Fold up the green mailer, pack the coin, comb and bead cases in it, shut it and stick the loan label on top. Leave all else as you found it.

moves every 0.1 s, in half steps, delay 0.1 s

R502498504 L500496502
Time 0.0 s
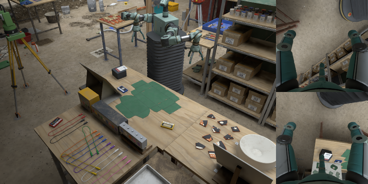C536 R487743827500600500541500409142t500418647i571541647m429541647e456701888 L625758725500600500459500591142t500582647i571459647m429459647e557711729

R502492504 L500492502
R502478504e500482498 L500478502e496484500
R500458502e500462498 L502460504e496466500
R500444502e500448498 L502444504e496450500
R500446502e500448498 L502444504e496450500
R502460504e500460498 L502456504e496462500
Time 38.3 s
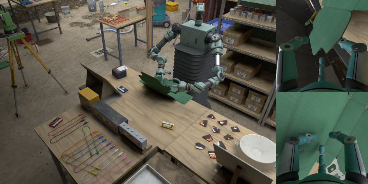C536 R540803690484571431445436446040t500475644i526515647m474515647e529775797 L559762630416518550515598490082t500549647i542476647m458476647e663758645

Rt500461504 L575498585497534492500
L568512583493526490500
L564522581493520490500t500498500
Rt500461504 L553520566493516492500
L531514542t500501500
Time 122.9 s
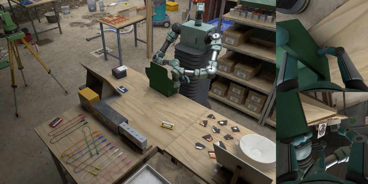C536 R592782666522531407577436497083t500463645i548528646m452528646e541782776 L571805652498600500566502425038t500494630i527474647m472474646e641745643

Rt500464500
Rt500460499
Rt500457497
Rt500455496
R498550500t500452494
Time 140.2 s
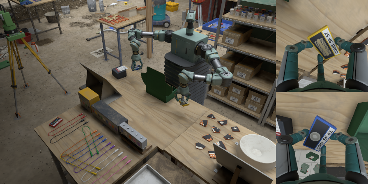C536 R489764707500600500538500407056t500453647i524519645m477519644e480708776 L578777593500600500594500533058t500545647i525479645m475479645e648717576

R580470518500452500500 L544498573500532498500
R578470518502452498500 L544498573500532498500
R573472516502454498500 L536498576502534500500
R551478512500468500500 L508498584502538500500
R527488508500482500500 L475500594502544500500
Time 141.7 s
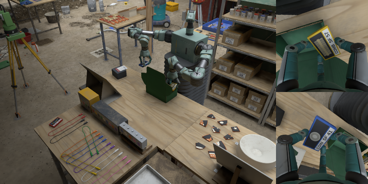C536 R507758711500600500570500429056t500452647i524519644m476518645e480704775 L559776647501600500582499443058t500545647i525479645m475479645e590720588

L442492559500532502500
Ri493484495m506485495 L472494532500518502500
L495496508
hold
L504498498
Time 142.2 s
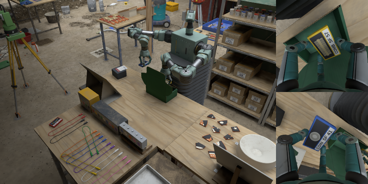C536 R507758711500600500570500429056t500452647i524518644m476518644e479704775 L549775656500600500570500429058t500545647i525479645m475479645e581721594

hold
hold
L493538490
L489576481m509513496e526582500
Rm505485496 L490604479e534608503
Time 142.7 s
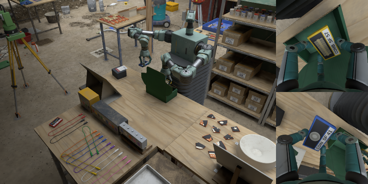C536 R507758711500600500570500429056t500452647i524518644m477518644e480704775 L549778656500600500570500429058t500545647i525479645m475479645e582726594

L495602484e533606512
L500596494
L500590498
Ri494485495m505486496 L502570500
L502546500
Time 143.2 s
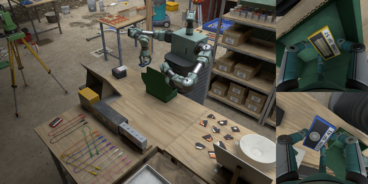C536 R507758711500600500570500429056t500452647i524518644m476517644e480704775 L547799653500600500570500429058t500545647i525479645m475479645e588745597

L502526500
L502518500
hold
L502504500
hold
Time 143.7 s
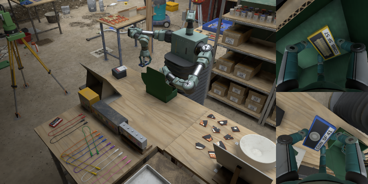C536 R507758711500600500570500429056t500452647i524518644m476518644e480704775 L547805653500600500570500429058t500545647i525479645m475479645e590748598

hold
hold
Ri495485496m504485496
L504498500
L504498498
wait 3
Lt500484497i492508497m508508497
Lt500495499i498503499m502504499
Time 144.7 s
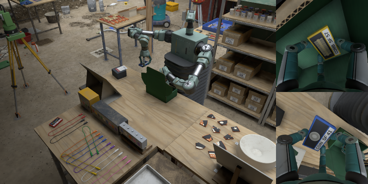C536 R507758711500600500570500429056t500451647i524517644m476517644e480704775 L547805653500600500570500429059t500546647i525478645m475478645e590748598

Lt500501500i501500500m499500500
Lt500502500i502499500m498499500
Lt500503500i503499500m497499500
Lt500504500i504498500m496498500
Ri496484496m503486497 Lt500509500i516495501m484495501
Lt500506500i515497502m485497502
Lt500501500i513498501m487498501
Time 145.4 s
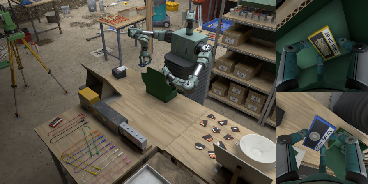C536 R507758711500600500570500429056t500451647i524517644m476517645e480704775 L547805653500600500570500429077t500554647i534475646m466475645e590748598

Lt500496500m494500501
Li503500500
Lm498500500
hold
hold
L502484500
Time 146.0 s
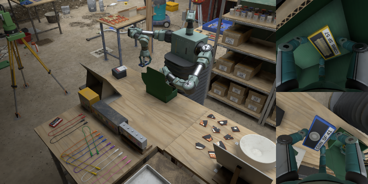C536 R507758711500600500570500429056t500451647i524517644m476517645e480704775 L547805653500600500570500429086t500551647i544474646m456474646e590748598

L502466500
L504430502e479448488
L508398505e471418482
L522376504e476398474
R504498498 L538372497e488386469
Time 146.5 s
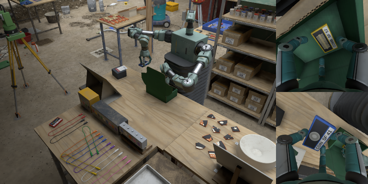C536 R507758711500600500570500429056t500451647i524517644m476517645e480704775 L548791653500600500570500429086t500551647i544474646m456474646e586736595

R509506485 L553378484e511388461
R518516471 L560382471e529390460
R527526454 L561388459e547396458
R532532443 L562390451e563398455
R533538437 L562392447e577402458
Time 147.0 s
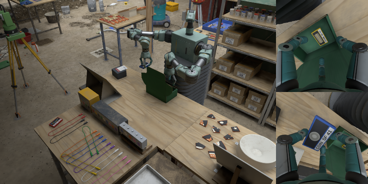C536 R510762704500600500570500429056t500451647i524517644m476517645e478706766 L559767648500600500570500429086t500551647i544474646m456474646e592713586

R533538437 L564394447e585410461
R539536435 L558394447500494500500
R545530430 L550398450500488500500
R558528423 L537406453502476502500
R570522416 L523412456502466504500
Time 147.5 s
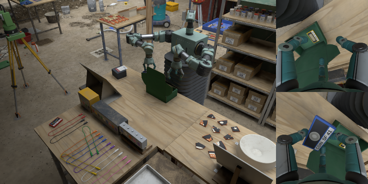C536 R518770690500600500570500429056t500451647i524517644m476517645e477711746 L570746637499600500574501433086t500551647i544474646m456474646e611694580

R578518412i497485497m503485497e520516366 L513414457502458506500
R582516412e528520367 L509416459503454508500
R580516412 L509416459503454508500
R578514418 L505418460503454508500
R559510437 L485434455502454506500e537470505
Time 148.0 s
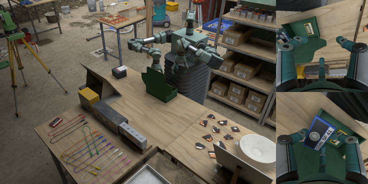C536 R534774671500600501570500429056t500451647i524517645m476517645e483713718 L572728628494600501591506460086t500551647i544474646m456474646e626682580

R537506463 L462452453502454506500e510484505
L442466448502452506500e490496503
L430472447501454508500
R500498502 L428476445501454508500
L432478449501456508500
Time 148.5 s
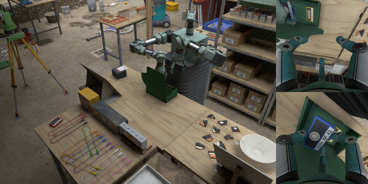C536 R539775666500600500570500429056t500451647i524517645m476517645e486714712 L561721616489599500599511492086t500551647i544474646m456474646e626679581

L453484463500468506500
L477490482
hold
hold
L500496504
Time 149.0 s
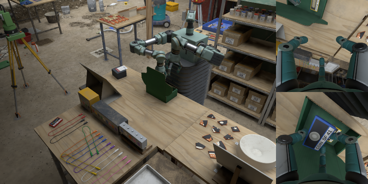C536 R539775666500600500570500429056t500451647i524517645m476517645e486714711 L555719611486599499599514506086t500551647i544474646m456474646e624678581

hold
hold
hold
R498498504 L498496506
hold
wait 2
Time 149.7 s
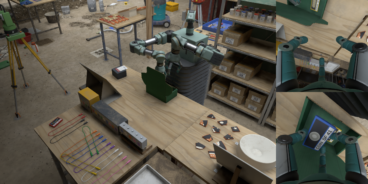C536 R539775667500600500570500429056t500451647i524517645m476517645e485714712 L555719611486599499599514506086t500551647i544474646m456474646e624677582

R500498502 L500498504
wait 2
R493536490
R485574481
R485604481500502500500e513604507
R489604489
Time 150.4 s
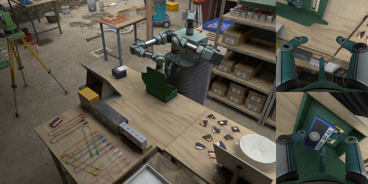C536 R537785664500600500570500429056t500451647i524517645m476517645e486723712 L555719611486599499599514506086t500551647i544474646m456474646e624678582

R496598496
R498590500
R500568502
R500546502
R500526502
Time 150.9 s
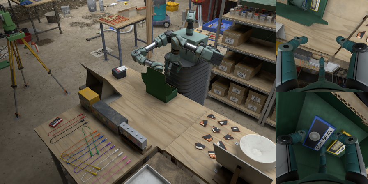C536 R536802663500600500570500428056t500451647i524517645m476517645e489738715 L555719611486599499599514506086t500551647i544474646m456474646e624678582

R500518502
R500510502
hold
hold
hold
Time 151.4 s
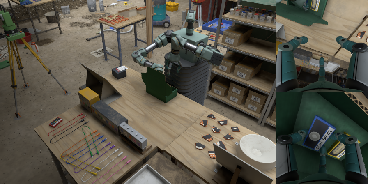C536 R536805663500600500570500428057t500451647i525518645m476518645e490740715 L555719611486599499599514506086t500551647i544474646m456474646e624678582

Rt500512499i497494499m503495499
Rt500501500i499500500m501500500
Rt500498500i501501500m499501500
Rt500497500i503501500m497500500
Rt500497500i504501500m496501500
Rt500493500i513505501m487505501
Rt500493500i516506501m483507501
Rt500497500i514505501m485506501
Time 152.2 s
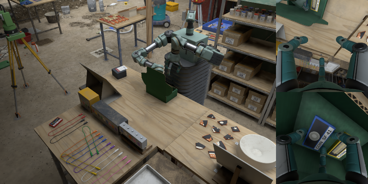C536 R536805663500600500570500428072t500444647i532521646m469521646e490740715 L555719611486599499599514506086t500551647i544474646m456474646e624678582

Rt500502500
Rt500505499i504501500
Rt500506499m498500500
Rt500505500
hold
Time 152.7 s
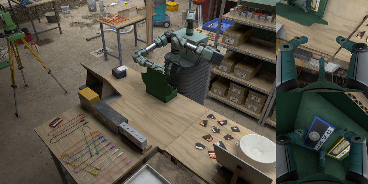C536 R536805663500600500570500428086t500447646i543525646m457525646e490740715 L555719611486599499599514506086t500551647i544474646m456474646e624678582

hold
hold
R500486502
R500466504e496482496
R502426506e487448489
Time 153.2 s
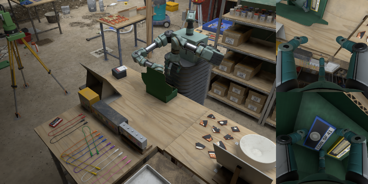C536 R536803663500600500570500428085t500449647i543525646m456525646e489739715 L555719611486599499599514506086t500551647i544474646m456474646e624678582

R507392510e481416485
R504368524e473390494
R499364540e471384512
R482370558
R467376565
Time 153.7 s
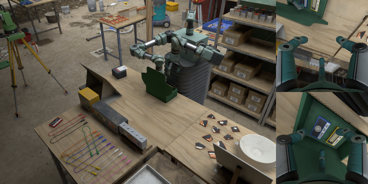C536 R536779668500600500570500428085t500449647i543525646m456525646e484718716 L555719611486599499599514506086t500551647i544474646m456474646e624677582

R455382568
R449384568
R445386568e479416598
R445388566500502500500
R450398556500510500500
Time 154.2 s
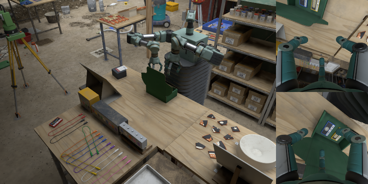C536 R525755682500600500570500428085t500449647i543525646m456525646e479698734 L555719612486599499599514506086t500551647i544474646m456474646e624678582

R457408541498522500500
R464422525498534500500
R469432514496544498500
R471438508496548498500
R471440508494550498500
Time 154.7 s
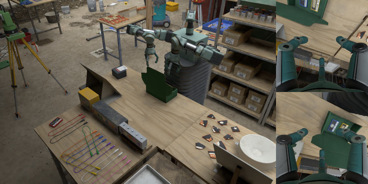C536 R517739687501600497551497414085t500449647i543525646m456525646e480684748 L555719612486599499599514506086t500551647i544474646m456474646e623678582

R471438508494550500500
R471438508494550500500
R473438508494550500500
R468440504494550500500
R454454496494550500500
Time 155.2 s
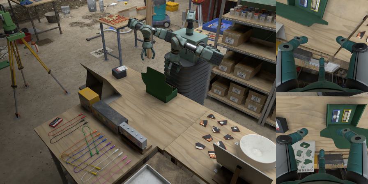C536 R511726689499600493517493402085t500449647i543525646m456525646e483675757 L555719612486599499599514506086t500551647i544474646m456474646e623678582

R437468483494550500500e503496508
R422480474494550498500e498506498
R413484468494550498500
R409486467494548500500
R411486469494548500500
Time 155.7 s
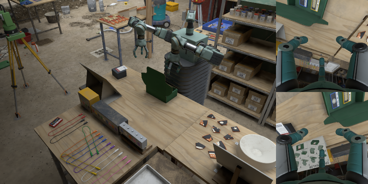C536 R495722683497599490481489402085t500449647i543525646m456525646e484674758 L554719612486599499599514506086t500551647i544474646m456474646e623678582

R413486468494548500500
R418488470494548500500
R442490478496534500500
hold
hold
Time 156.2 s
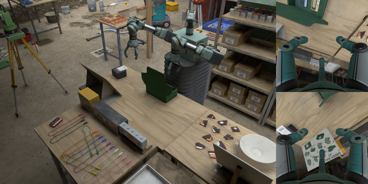C536 R479720677494599488454487412085t500449647i543525646m456525646e484673754 L555719612486599499599514506086t500551647i544474646m456474646e624678582

hold
R502496502
hold
hold
B500499500
B499494501
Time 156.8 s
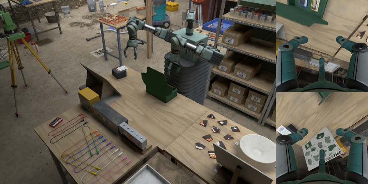C536 R479720677494599488454486412085t500449647i543525646m456525646e484673754 L555719612486599499599514506086t500551647i544474646m456474646e623678582

B497487502
B496480504
B494473505
B493466506
B491460507
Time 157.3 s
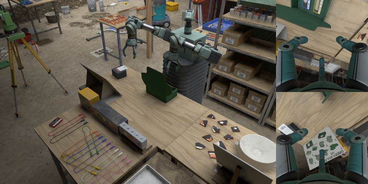C536 R475720685494599488455486412085t500449647i543525646m456525646e478673763 L551719620486599499599514507086t500551647i544474646m456474646e620677592

B491454508
B490448509
B489443510
B487439510
B486435511
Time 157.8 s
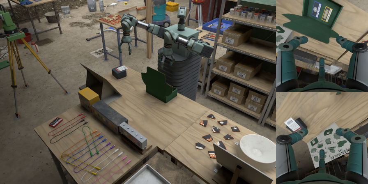C536 R464720704494599488458486410085t500449647i543525646m456525646e464673782 L542719642486599498598514510086t500551647i544474646m456474646e612677615

B486431512
B486428513
B485426513
B484424513
B484423513
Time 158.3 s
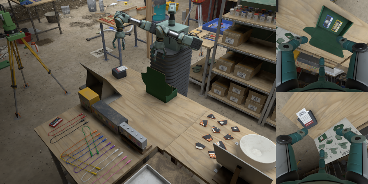C536 R447720730495599487462486408085t500449647i543525646m456525646e445673807 L528719672486599498598514515086t500551647i544474646m456474646e599678648

R502498504 B485423513
B485424513
B485425513
B485427513
B486429512
